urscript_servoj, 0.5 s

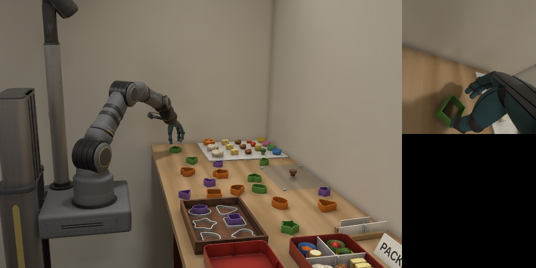R joints -54 40 3 71 -17 33 23, 409 492 55, 0 0 -100, 73 69 0, 47, tips 13 10 104, 18 69 105, 3 70 106. Torso joints 478. Base. Camera 128 -1362 547, 21 95 -24, 98 -21 1
servoj([-0.9360, 0.7023, 0.0500, 1.2473, -0.2918, 0.5731, 0.4043])
rq_move(106)
set_thumb([0.013, 0.010, 0.104])
set_index([0.018, 0.069, 0.105])
set_middle([0.003, 0.070, 0.106])
set_torso([0.478])
set_base([0.000, 0.000, 0.0000])

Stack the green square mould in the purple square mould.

servoj([-0.9434, 0.7300, 0.0375, 1.2685, -0.3008, 0.5248, 0.4216])
rq_move(90)
set_thumb([0.013, 0.007, 0.104])
set_index([0.018, 0.071, 0.105])
set_middle([0.003, 0.072, 0.105])
set_base([0.000, 0.000, -0.0001])
